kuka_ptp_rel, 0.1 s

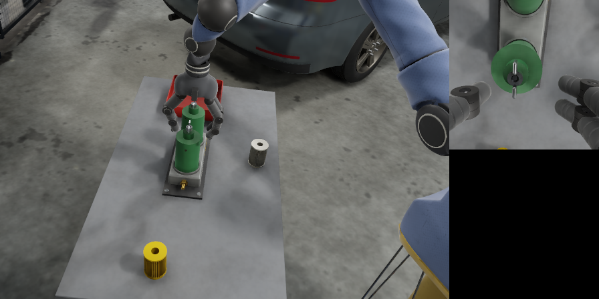R joints -11 125 3 115 -66 25 -30, 578 -607 214, 1 -1 -100, -90 43 -1, 75, tips 0 -49 176, 15 48 178, -15 48 178. Torso joints 596. Base. Camera 926 240 928, -36 -67 -65, -91 39 10

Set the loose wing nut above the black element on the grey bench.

PTP_REL {A1 -0.11, A2 -0.17, A3 -0.24, A4 -0.24, A5 0.09, A6 -0.18, A7 -0.32}
GRIP(64.9)
SET_thumb({thumb_x 0.0, thumb_y 4.6, thumb_z -5.0})
SET_index({index_x 0.0, index_y -6.1, index_z -8.0})
SET_middle({middle_x 0.0, middle_y -6.1, middle_z -8.0})
